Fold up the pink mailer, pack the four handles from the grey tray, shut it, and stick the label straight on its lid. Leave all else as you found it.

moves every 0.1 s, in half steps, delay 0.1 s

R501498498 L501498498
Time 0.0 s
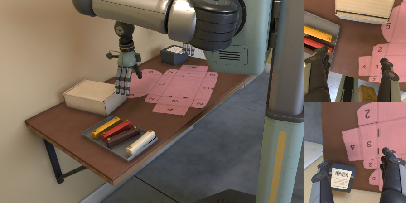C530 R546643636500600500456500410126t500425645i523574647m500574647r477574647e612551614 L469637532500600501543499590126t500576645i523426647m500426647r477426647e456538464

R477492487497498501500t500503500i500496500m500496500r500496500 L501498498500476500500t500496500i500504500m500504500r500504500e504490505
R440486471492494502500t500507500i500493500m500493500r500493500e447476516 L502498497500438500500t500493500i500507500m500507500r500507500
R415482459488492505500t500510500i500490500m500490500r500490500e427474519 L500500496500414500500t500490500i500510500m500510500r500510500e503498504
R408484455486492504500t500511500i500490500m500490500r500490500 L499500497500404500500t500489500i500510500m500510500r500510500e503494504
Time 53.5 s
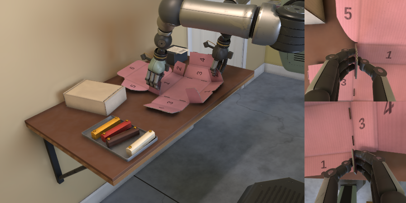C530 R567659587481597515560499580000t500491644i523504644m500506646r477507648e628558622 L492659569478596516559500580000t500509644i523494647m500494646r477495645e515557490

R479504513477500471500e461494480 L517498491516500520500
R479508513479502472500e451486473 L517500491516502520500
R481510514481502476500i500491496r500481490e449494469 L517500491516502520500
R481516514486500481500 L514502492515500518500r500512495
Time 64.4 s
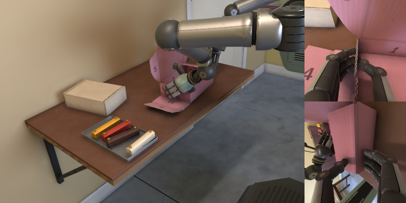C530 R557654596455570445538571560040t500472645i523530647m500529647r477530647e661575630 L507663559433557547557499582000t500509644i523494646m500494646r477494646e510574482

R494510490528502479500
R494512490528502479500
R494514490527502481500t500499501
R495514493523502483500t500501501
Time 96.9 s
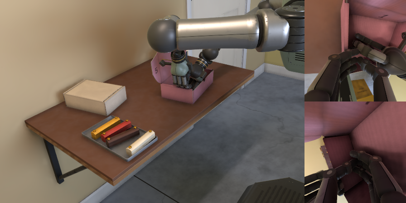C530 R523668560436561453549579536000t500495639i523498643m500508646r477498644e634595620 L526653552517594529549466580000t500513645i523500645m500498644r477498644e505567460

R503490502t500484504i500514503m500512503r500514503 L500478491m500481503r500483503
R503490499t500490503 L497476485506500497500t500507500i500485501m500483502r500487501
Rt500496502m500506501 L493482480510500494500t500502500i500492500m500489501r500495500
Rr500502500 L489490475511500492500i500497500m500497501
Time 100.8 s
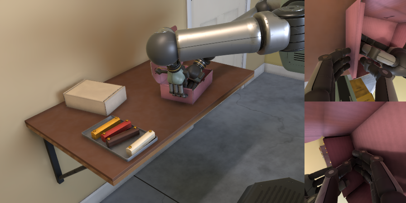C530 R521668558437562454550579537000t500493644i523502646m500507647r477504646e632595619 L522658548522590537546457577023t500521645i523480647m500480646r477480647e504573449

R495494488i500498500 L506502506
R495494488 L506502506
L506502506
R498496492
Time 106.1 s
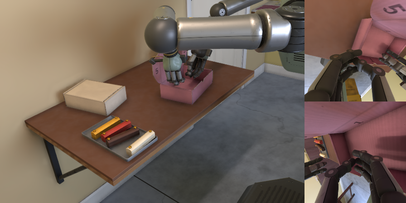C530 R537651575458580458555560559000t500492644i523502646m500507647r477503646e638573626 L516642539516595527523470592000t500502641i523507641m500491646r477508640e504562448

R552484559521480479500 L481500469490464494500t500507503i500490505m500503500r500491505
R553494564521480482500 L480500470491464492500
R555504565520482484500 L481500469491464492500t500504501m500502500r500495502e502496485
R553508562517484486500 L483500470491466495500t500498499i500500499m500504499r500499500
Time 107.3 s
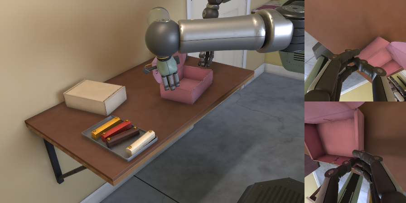C530 R554649596482594471549534580000t500492644i523502646m500507647r477503646e638559626 L509642529513596523483479596000t500505641i523501644m500492647r477502644e505562440

Lt500504502r500497501
Lt500492496i500504498m500507497r500504498
Lt500481490i500510495m500512494r500510495
Lt500506502i500499501m500499501r500497501
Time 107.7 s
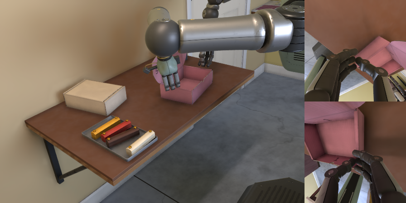C530 R554649596482594471549534580000t500492644i523502646m500507647r477503646e638559626 L510642530513596523483479596000t500509642i523497645m500493646r477499645e505562440

Lt500506504m500499501
R499504497 L499498490498492499500t500507504e501492498
R492512493 L489500478495476497500m500501500e503480490
R492518493 L483500470493466496500t500500501m500501500r500499501
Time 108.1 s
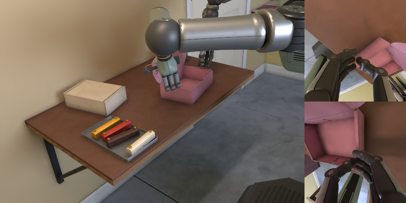C530 R554650595482594471549534580000t500492644i523502646m500507647r477503646e638559626 L509642528513597523478481596001t500511644i523497646m500493647r477497646e505561440

R496518495 L482500467491464495500t500498501m500502500
R499516497 L483498465491462495500
R503522499t500503499 L483500465493462496500t500497500e504492484
R501528498t500503499m500500501 L482502467493464496500t500498499i500501500m500502499r500502499e504486484
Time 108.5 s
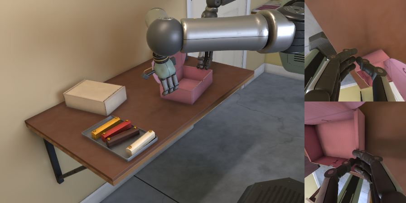C530 R552652595482594471549534580000t500491644i523502646m500504645r477502646e636561625 L505642521511597520452487587000t500510645i523496646m500494647r477496647e506560435

R502534497t500503499 L482502467493464496500t500487493i500507497m500508496r500507496e505490487
R504538497m500502502 L484502468491462495500t500478487i500512495m500514494r500512494
R504540497t500504498m500504502 L481500469493462496500t500477486i500512494m500514493r500512494e505494482
R503540495t500504498m500505503 L481502469492464498500t500486492i500504498m500511495r500504498e505486482
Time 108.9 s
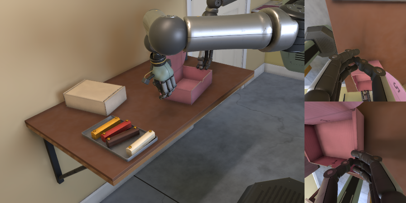C530 R552653595481594471549535580000t500489645i523499644m500501643r477498643e636561625 L502642514509598518429493570000t500505642i523504643m500493647r477504643e507558431

Rt500504498m500506504 L481502469490464497500t500495496i500497501m500509496r500497501e504490489
Rm500507504 L483500477493472496500t500502500i500492504m500506498r500492504
Rm500508505 L491500488497486498500t500505501i500491504m500504499r500491504
Rt500505498 Lt500504501m500503499
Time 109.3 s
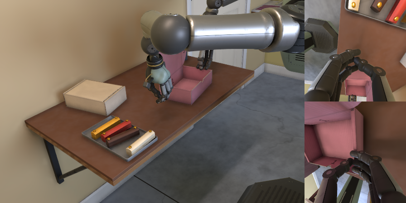C530 R553654596481594471549535580000t500487645i523497643m500499641r477496642e636562625 L498643507507599515415498553000t500506642i523502644m500492647r477502643e508556428

Rt500504498 L499500502500500500500
Rm500509505
R502522492 L494500494498492499500t500490495i500505498m500508497r500505498e501494498
R500498491 L487500482497478498500t500480489i500510495m500513494r500510495e505482491
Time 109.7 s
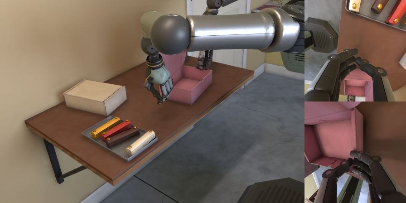C530 R553654596481594471549535580000t500487645i523497643m500500641r477496642e636562625 L498643507507599515414498552000t500509643i523498646m500493647r477498645e508556427

R504470497t500503499m500509505 L483500470495466497500t500477486i500512494m500515493r500512494
R510442506 L484498463493462496500t500485491i500506497m500512494r500506497
R516432516498508499500t500507498i500499500m500500501r500499500 L486496463493462496500t500494496i500498501m500510496r500498501
R522450522493520496500t500516492i500493497m500492497r500493497 L487496465494462499500t500501500i500493504m500507497r500493504
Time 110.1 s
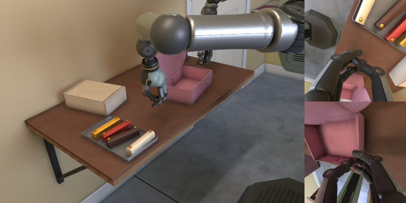C530 R553646596482594471549534580001t500489644i523502646m500508646r477502646e637558625 L494643501507599512404503529000t500502640i523508641m500491648r477508640e509555424

R524470527488530493500t500525486i500488494m500486494r500488494 L486500467494462499500t500507503i500490505m500503499r500490505e505488491
R522480531487534490500t500520488i500491495m500488494r500491495 L485502469494464499500t500507502e505486491
R520482530487534490500t500511494i500498499m500490496r500498499 L484500468495464502500e505496491
R521480528487534490500t500502498i500505502m500492497r500505502 L483502465495462502500t500499499i500501500m500504499r500501500
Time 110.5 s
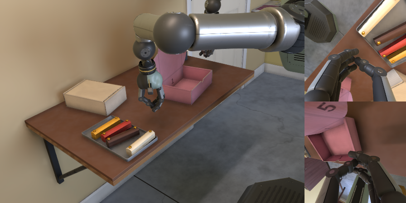C530 R558639602480592467568537564000t500499640i523492641m500510647r477492641e644556627 L490643494505599510400505501000t500508642i523499645m500492647r477499645e511553420

R521480528487534490500t500495501i500508504m500496498r500509504 L483500465496462500500t500488493i500507497m500509496r500507497
R518480529487534490500t500492503i500509504m500498500r500509504 L485500466496462500500t500478487i500512494m500514493r500512494
R517482530488534489500 L485500466495462502500t500482489i500509495m500513494r500509495
R516482532486532488500 L485500466495462502500t500491495i500502499m500510496r500502499
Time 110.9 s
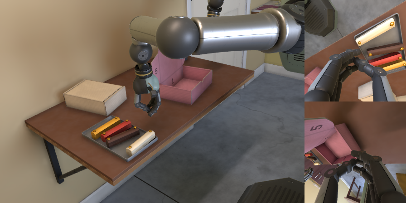C530 R561635609478591464584536540000t500493642i523500645m500509646r477500645e651557628 L486644486502600507404504472000t500503639i523506642m500492647r477506642e512555416

R514482533486532488500t500508496i500497498m500493497r500497498 L484500468496462500500t500499499i500495502m500507497r500495502
R511482534484532487500t500519490i500491496m500488495r500491496 L484500468496464500500t500506502i500491504m500504498r500491504
R511482534484532487500t500523486i500488494m500486493r500488494e498492499 L484500468495464502500t500509503i500491504m500502499r500491504e502492497
R512482532486532488500t500515491i500494497m500489495r500494497 L485500466495462502500t500507503m500501500e504484497
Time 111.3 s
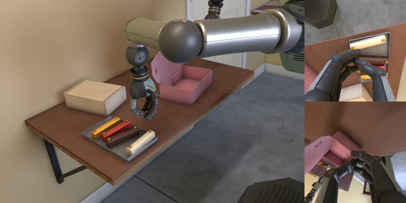C530 R564631616477588459594531514000t500497641i523497643m500508646r477497643e653557629 L482644479501600504416503447000t500505640i523502643m500492647r477502643e513556413

R512482532486532488500t500506497i500501501m500491497r500501501 L485500466496462500500m500501500r500497502
R512482532484534487500t500498500i500507503m500494498r500507503e495488497 L485500466496462500500t500493497i500503499m500507498r500503499
R512480532484532487500t500492503i500509505m500497500r500509505e497476496 L485500473496470500500t500482491i500509496m500512495r500509496
R512480532486532488500i500507504m500498500r500507504e496476495 L491498483497482501500t500477487i500512494m500514493r500512494
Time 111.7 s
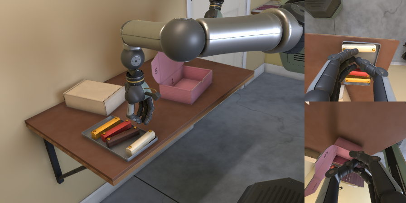C530 R566627623475586455597521487000t500497641i523496643m500510647r477496643e654555629 L478644472500600501434501425000t500508641i523500645m500494647r477500645e515555411

R513482535486532488500t500495502e495486497 L499498490497492501500t500509503i500495502m500499500r500495502
R513482535486532488500t500502500i500500499m500497499r500500499e495486497 L502498497t500509504
R514482533486532488500t500513493i500494496m500491495r500494496e493486496 Lt500509504m500501500
R512482532485532485500t500522487i500489494m500485493r500489494e492490498 L502498501500500500500t500505502
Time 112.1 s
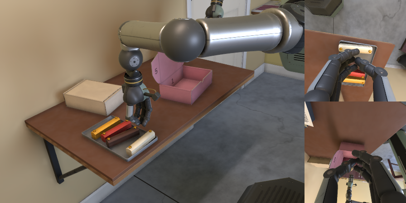C530 R568623631472584453592509463000t500493642i523501645m500508647r477501645e654551628 L477644470500600500438500421000t500509642i523499645m500492647r477499645e515555411

R510486524488526489500t500519489i500491496m500487494r500491496e490492497 Lt500502501m500501500r500498501
R507490513494514494500t500510494i500498499m500490496r500498499e495490497 Lt500501501
R504496505498506499500t500501499i500504503m500492498r500504503e497494498 Lm500502500
R503498499t500495502i500509505m500496499r500509505 L503498499t500499501
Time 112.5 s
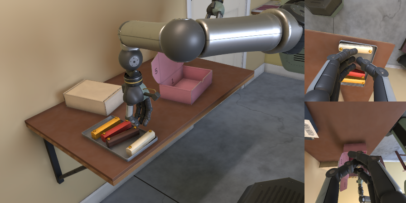C530 R569621635470582451585500448000t500500640i523493641m500510647r477493641e654548628 L477644470500600500438500421001t500512644i523497646m500493647r477496646e515555411

R501500498500500500500t500492503i500509504m500498499r500509504
R501498498 Lt500498500
Lt500497500m500501499
Rt500508496i500496498m500493497r500496498 Lt500502502i500494502m500496501r500495502
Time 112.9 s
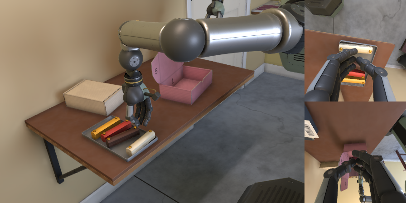C530 R569621635470582451585500448000t500493642i523502646m500509647r477502646e654548627 L477644470500600500438500421000t500511644i523497646m500494647r477496646e515555411

Rt500519489i500490495m500488495r500490495 Lt500524506i500474506m500476505r500475506
Rt500522487i500488494m500486494r500488494 Lt500560501i500435502m500443502r500438502
Lt500579486i500421489m500421488r500417487
Rt500515490i500496498r500496498 Lt500570479i500430480m500432482r500426478
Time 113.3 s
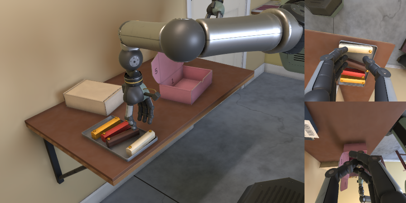C530 R569621635470582451585500448000t500499639i523493641m500509647r477493641e654548627 L477644470500600500438500421063t500541651i523458653m500460653r477460653e515555411

Rt500513490m500485493 Lt500547477i500458480r500456479
Rt500511491m500485493 Li500477485m500480488r500480486
Lt500513490i500489491m500487490r500491493
Rt500509492m500485493 Li500494495r500495496
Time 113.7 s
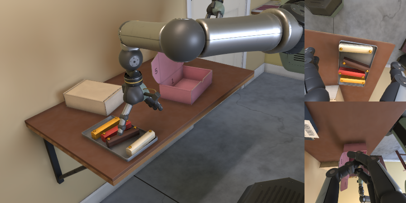C530 R569621635470582451585500448000t500502637i523490640m500511647r477491640e654548627 L477644470500600500438500421126t500597630i523402632m500405634r477401631e515555411

Rt500506495i500502501m500487495r500502501
Rt500500499i500504503m500491497r500504503 L503502499t500499500i500501501m500501500r500501500
Rt500495501i500507504m500494498r500507504 L502532497t500495504i500506503m500506503r500505503
Rt500490504i500509505m500498500r500509505 L501570494t500491507i500510506m500509505r500509505
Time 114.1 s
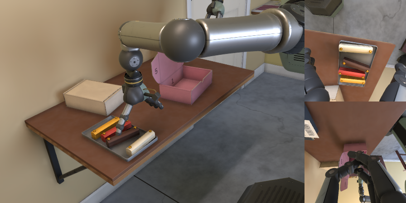C530 R569621635470582451585500448000t500501637i523493641m500510647r477493642e654548627 L477645471500600500438500421126t500601626i523399629m500401631r477399629e515555411

Rt500488505i500509504m500500501r500509504 L500582496502500501500t500489509i500512507m500510506r500511506
L502570497t500489510m500505504r500512508
Rt500502499i500499499m500495498r500499499 L502548497t500496504i500505504m500505504r500505504
Rt500492503i500503501m500501500r500503501 L503528499t500496503i500504503m500504503r500504503
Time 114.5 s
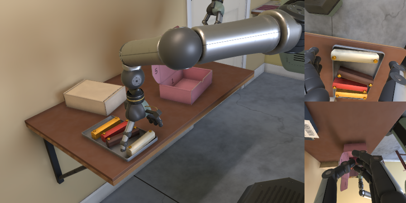C530 R569621635470582451585500448002t500491641i523502646m500510648r477502646e654548627 L477662470500600500438500421126t500592635i523411636m500411637r477411637e513560412

Rt500494503m500498500 L503514499t500495503i500499500m500501501r500501501
Rt500494503m500499500 Lt500497502i500503502m500502502r500503502
Rt500497502m500497500 Lm500502501
Rt500500501
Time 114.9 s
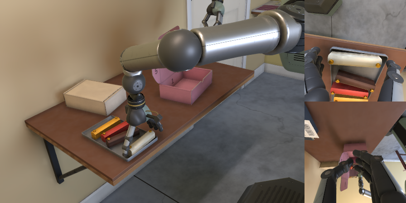C530 R569621635470582451585500448004t500486643i523503646m500508647r477504646e654548627 L477665470500600500438500421126t500587638i523413638m500413639r477413639e513562413

Rm500498500
Rt500502501
Rt500502501
Rt500503500 L503504499e496496511
Rt500504500m500499499 L505508498
Rt500505500
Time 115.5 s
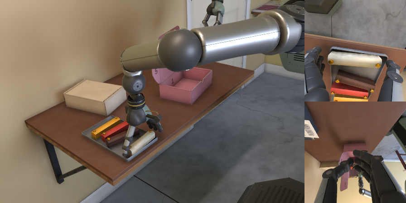C530 R569621635470582451585500448000t500487645i523504646m500505647r477504647e654548627 L477665470500600500438500421126t500587638i523414640m500415640r477415640e513561413

hold
Rt500505500m500499500 L501500498
Rt500508496i500496498m500494498r500496498
Rt500505498i500498499m500495499r500497499 Lt500496504i500506505m500506505r500506505
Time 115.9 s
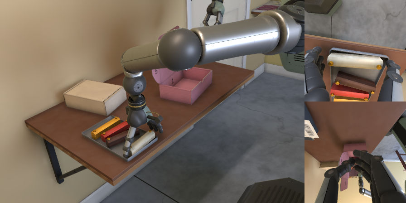C530 R569621635470582451585500448000t500491645i523504646m500506647r477504647e654548627 L478666470500600500438500421126t500587638i523415640m500415640r477415640e513561413

Rt500502499i500499500m500496499r500499500 Lt500490507m500516507
Lt500489506i500504504m500514506
Rm500496498 Lm500508503
Rt500502499 Lt500492502m500506501
